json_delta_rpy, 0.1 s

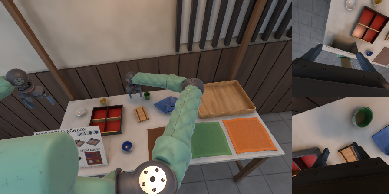R 885 -210 906, 0 0 -100, -12 -99 0, 76. L 655 322 1230, 0 0 -100, 0 -100 0, 110. Base. Camera -28 -251 1878, 67 -3 -74, -16 -98 -10

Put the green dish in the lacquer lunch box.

{"right": {"position": {"x": 9.7, "y": -18.3, "z": 0.3}, "rotation": {"roll": 0.3, "pitch": -0.1, "yaw": 0.0}, "grip": 0.72}}
